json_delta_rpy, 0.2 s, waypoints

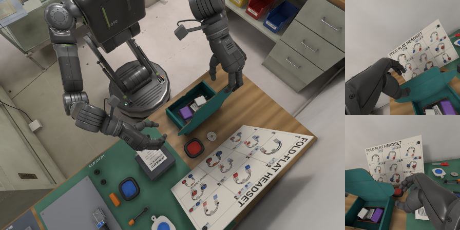R 633 -202 973, 13 76 -64, 98 -17 -1, 34, tips 15 22 125, 24 71 125, 6 71 125, -10 40 66, -22 39 60. L 670 26 1096, 17 -9 -98, -99 0 -17, 45, tips 15 -16 124, 24 -76 125, 6 -76 126, -10 -40 66, -22 -39 60. Base. Camera 799 -266 1581, -28 21 -94, 64 77 -2

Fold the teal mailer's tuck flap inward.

{"right": {"position": {"x": 41.5, "y": 8.2, "z": -10.8}, "rotation": {"roll": -0.1, "pitch": -0.2, "yaw": -0.4}, "thumb": {"thumb_x": 0.1, "thumb_y": -1.0, "thumb_z": 0.0}, "index": {"index_x": 0.2, "index_y": 0.1, "index_z": 0.2}, "middle": {"middle_x": 0.0, "middle_y": -0.4, "middle_z": 0.2}, "ring": {"ring_x": -0.1, "ring_y": -0.7, "ring_z": 0.7}, "little": {"little_x": 1.0, "little_y": -0.7, "little_z": 0.6}}, "left": {"position": {"x": 5.8, "y": 0.4, "z": -3.0}, "rotation": {"roll": 0.0, "pitch": -0.3, "yaw": 0.0}, "grip": 0.38, "thumb": {"thumb_x": 0.0, "thumb_y": -3.9, "thumb_z": -1.0}, "index": {"index_x": -0.3, "index_y": 3.8, "index_z": 0.0}, "middle": {"middle_x": 0.0, "middle_y": 5.0, "middle_z": 0.0}, "ring": {"ring_x": -0.1, "ring_y": -0.6, "ring_z": -0.7}, "little": {"little_x": 0.2, "little_y": 0.0, "little_z": 0.1}}, "base": {"forward": -0.2, "left": 0.0, "turn_left": 0.0}}
